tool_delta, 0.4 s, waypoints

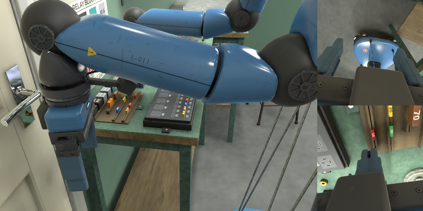R -83 431 887, 0 100 0, -98 0 21, 4. L -140 315 360, 0 100 0, -5 0 100, 94. Base. Camera 1303, -2 51 86, 100 4 0

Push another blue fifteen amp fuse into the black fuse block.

R517384487500500500496 L499499499500500500500 B500500500
